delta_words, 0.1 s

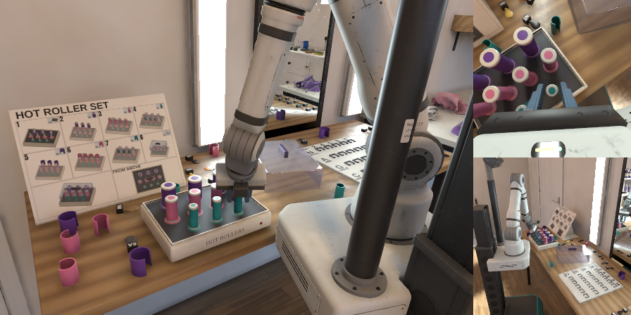R 17 442 729, -2 87 50, 100 0 5, 33. Base. Camera 533, 1 41 91, 100 -3 0

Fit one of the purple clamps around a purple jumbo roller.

R right 1 up 2 away 1 tipaway 0 B500500500
